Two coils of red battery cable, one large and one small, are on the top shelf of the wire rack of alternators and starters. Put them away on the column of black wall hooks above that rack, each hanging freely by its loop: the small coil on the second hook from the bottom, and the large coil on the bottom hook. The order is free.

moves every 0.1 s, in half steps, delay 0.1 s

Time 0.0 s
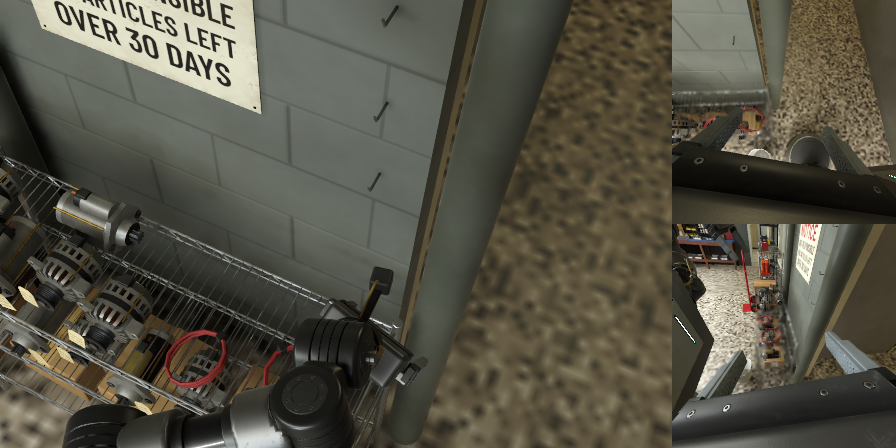C556 R637743340425538554547472584110e733756285 L524739368534581548577506436110e445711316

hold
R500504500 L500504500
R500518500e500518500 L500518500e500518500
R500536500e500536500 L500536500e500536500
R500552500e500550500 L500552500e498550500
R500554500e502554498 L500556500e497552505
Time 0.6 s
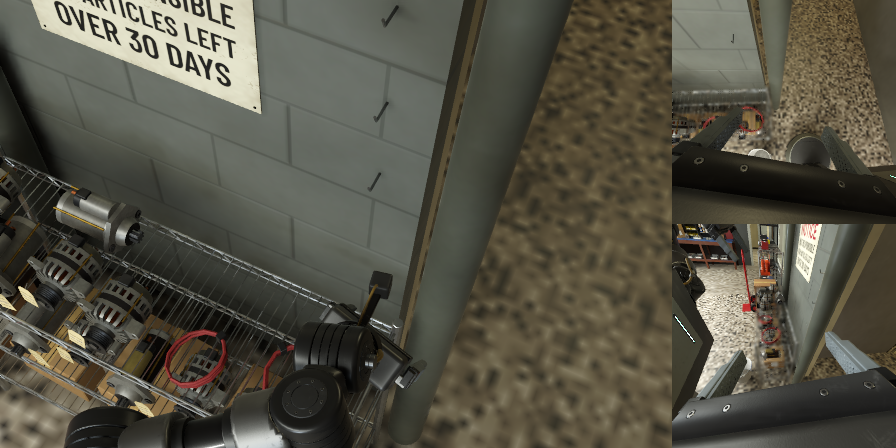C556 R637746340425538554547472584110e733759285 L524743368534581548577506436110e445714316

R500554500e502552498 L500554500e497550505
R500546500e500546500 L500544500e500544500
R500540500e500542500 L500540500e502542498
R500540498e500542500 L500540498e502544498
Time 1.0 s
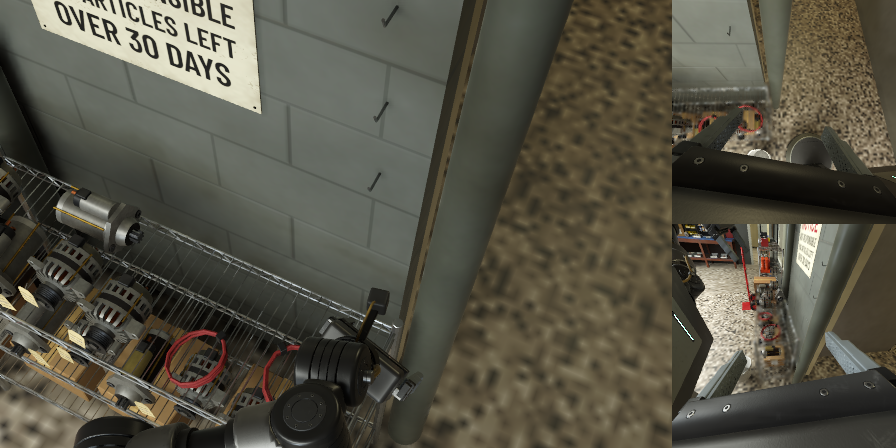C556 R637756340425538554547472584110e733769285 L524753368534581548577506436110e445724317

R500534498e498538502 L500534498e503540495
R500520500 L500520500e503524495
hold
hold
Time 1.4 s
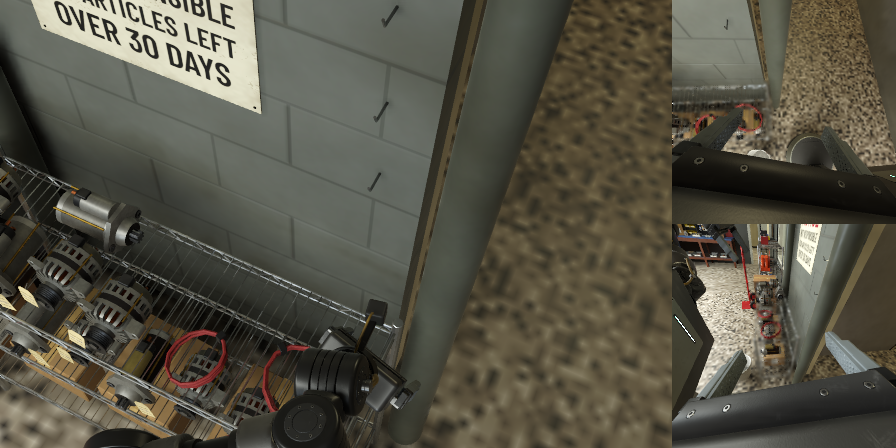C556 R637762340425538554547472584110e733776285 L524759368534581548577506436110e445731316

hold
hold
L500500500
L499502504
L494508511e498504502
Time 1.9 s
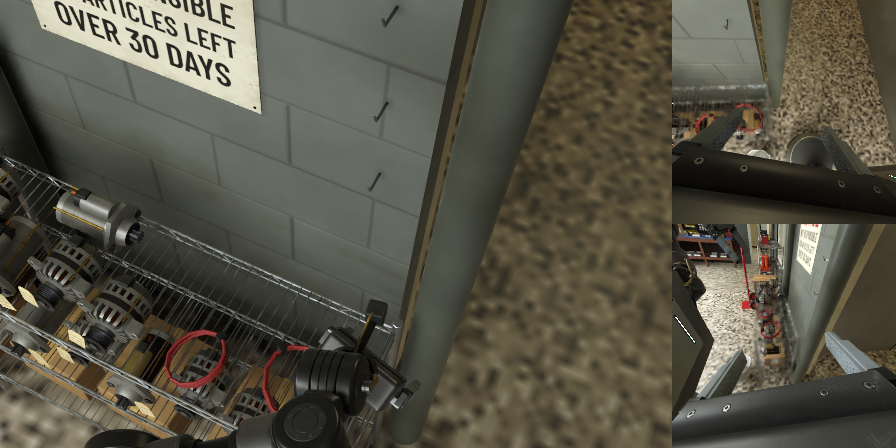C556 R637763340425538554547472584110e733776285 L524759368534581548577506436110e445731316

L487518527498502502500e494508503
L478530547498506502500e497510505
L468544569496508503500e493518516
L458560588496508503500e489524527
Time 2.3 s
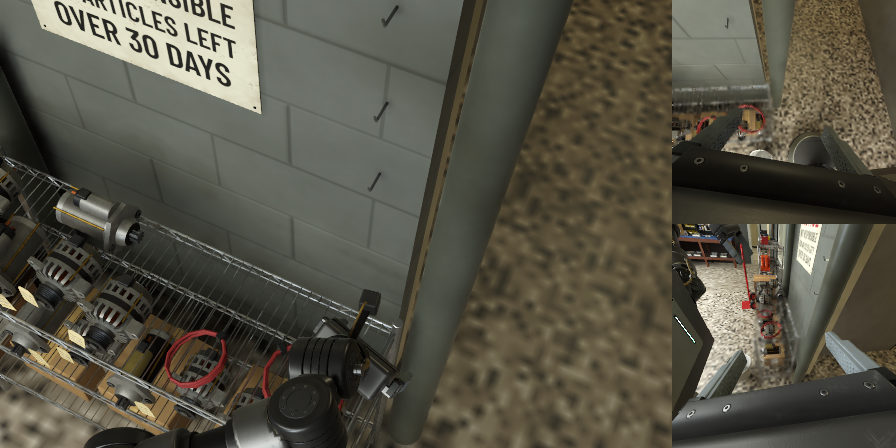C556 R637763340425538554547472584110e733776285 L521763374534582547575506434110e445732317

L448574600497508505500e488528535
L443584605497508505500e488534543
L440592603497508505500e486550556
L442598599497508505500e489544551
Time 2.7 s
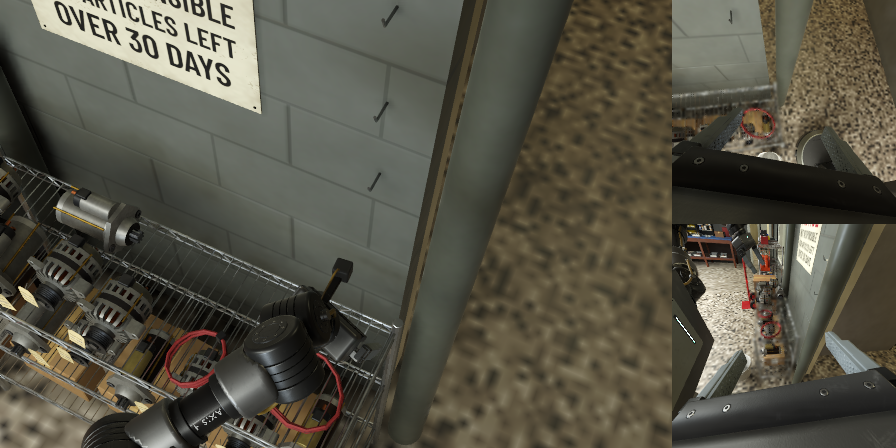C556 R637763340425538554547472584110e733776285 L512777393535584542571506430110e443737323

L442602592499508506500e493540546
L442606589499508506500e495542546
L442610582499508506500
L443614576497508505500
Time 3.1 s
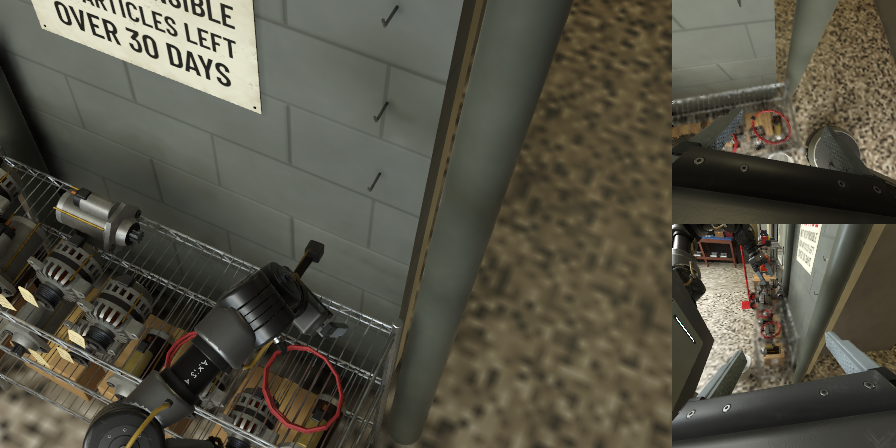C556 R637763340425538554547472584110e733776285 L501797410535586538566506425110e441746333

L443620572497508505460
L444624568497508505460
L446626559497508507460
L447632553497508507460
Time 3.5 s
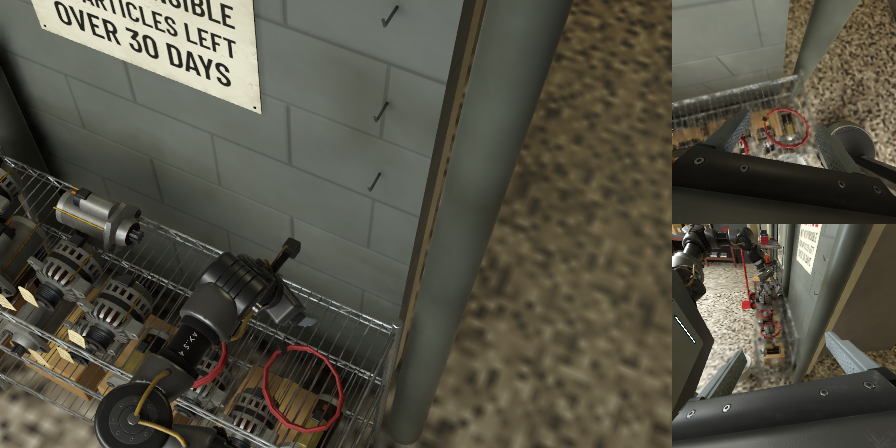C556 R636763340425538554547472584110e733776285 L490819424535588533561506421085e440756343

L452632548499508504469
L453636542499508504500
L457638533497508505500
L460644526497508505500
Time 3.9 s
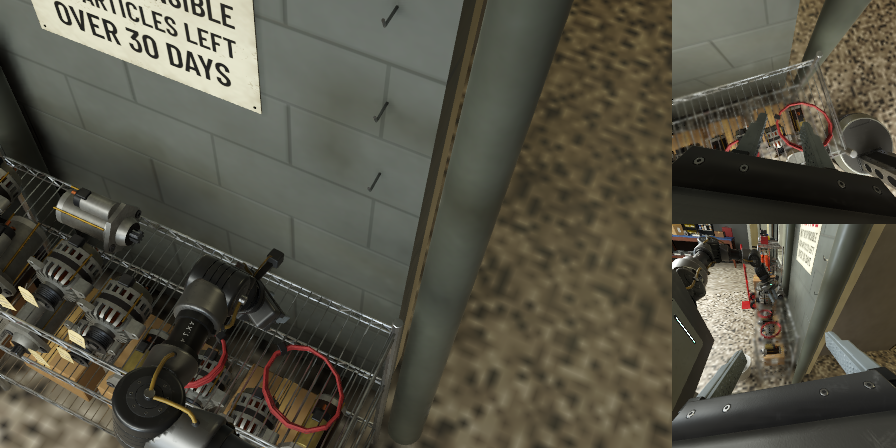C556 R637763340425538554547472584110e733776285 L482842432534589530557506418046e442768352

L468642516497508505500
L479634506499508506500
L489616498499508506500
L500596490499506504500
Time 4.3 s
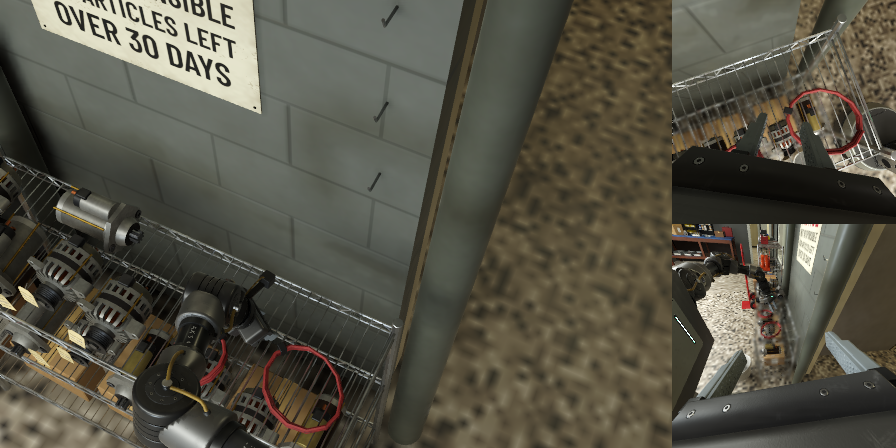C556 R636763340425538554547472584110e733776285 L475871435533591525551505414046e445783359

L508570486498504502500
L510546486498504502500
L509522492
hold
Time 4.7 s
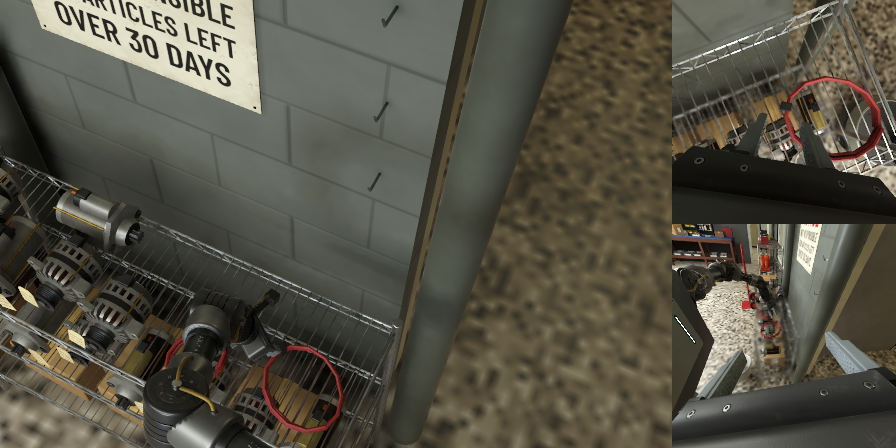C556 R636763340425538554547472584110e733776285 L476884433532592523548505413046e447792361

L502502498
hold
L500500500
L500500502
L507512505
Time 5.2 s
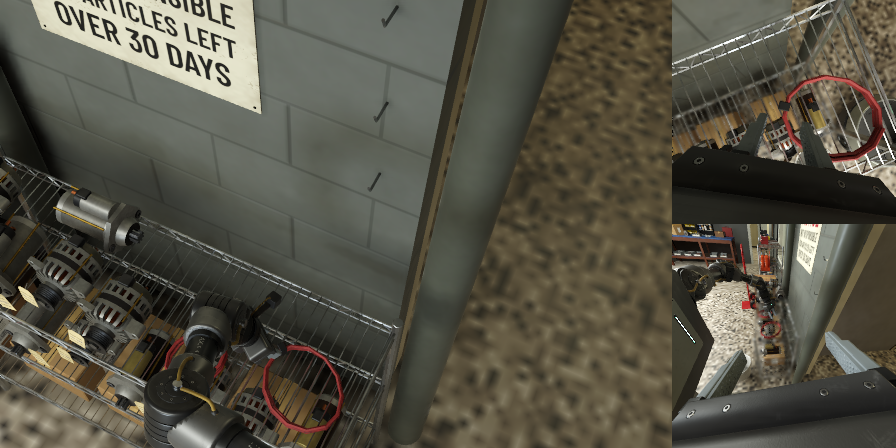C556 R637763340425538554547472584110e733776285 L477885432532592523548505413046e447792361

L514530508
L521550512
L521560514
L521558514
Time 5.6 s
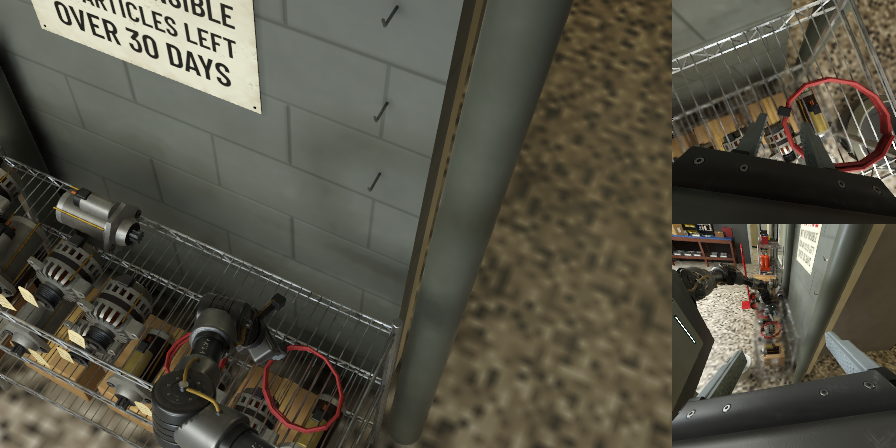C556 R637763340425538554547472584110e733776285 L479891434532592523548505412046e449797363

L519550513
L514536510
L509522506
hold
